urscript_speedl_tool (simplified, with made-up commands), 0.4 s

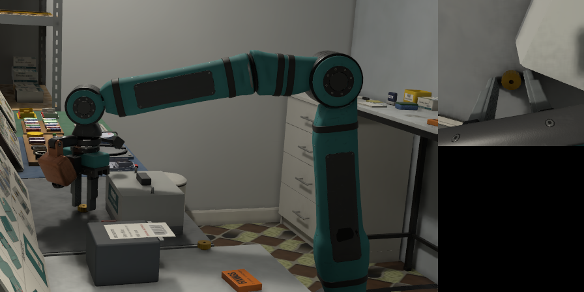R -278 444 1445, 0 100 0, 81 0 -58, 36. Base. Camera 465, 1 20 98, 100 -6 0

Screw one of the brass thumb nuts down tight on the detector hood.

speedl(in_tool([-0.001, 0.000, 0.006, 0.00, 0.00, 0.00]), a=5)
rq_move(171)
set_base([0.000, 0.000, 0.000])
